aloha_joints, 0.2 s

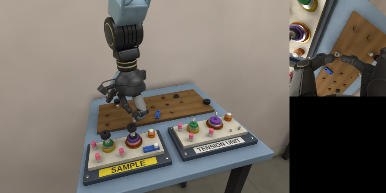R joints 2 34 -7 112 7 32 -5, 682 -74 48, 6 0 -100, 99 -13 6, 16, tips 0 -20 158, 30 124 157, 0 18 160, -30 125 157. Torso joints 524. Base. Camera 307 201 382, 64 -59 -50, -71 -70 -8
[0.030, 0.586, -0.114, 1.946, 0.124, 0.559, -0.093, 0.10, 0.000, -0.020, 0.158, 0.030, 0.124, 0.157, 0.000, 0.018, 0.160, -0.030, 0.125, 0.157, 0.524, 0.000, 0.000, 0.000]

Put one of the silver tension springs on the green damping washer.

[0.037, 0.594, -0.112, 1.947, 0.125, 0.551, -0.100, 0.10, 0.000, -0.020, 0.158, 0.030, 0.125, 0.157, 0.000, 0.018, 0.160, -0.030, 0.125, 0.157, 0.524, 0.000, 0.000, 0.000]
